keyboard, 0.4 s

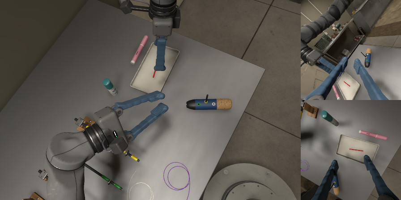R -63 611 373, -15 97 -17, -1 17 98, 84. L -60 548 194, 78 30 55, 15 76 -63, 20. Camera 1579, -14 93 34, 99 15 0

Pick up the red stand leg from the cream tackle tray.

R> a16 f30 w7 i6 e10 l6 L> a9 f16 w24 i2 q1 l11
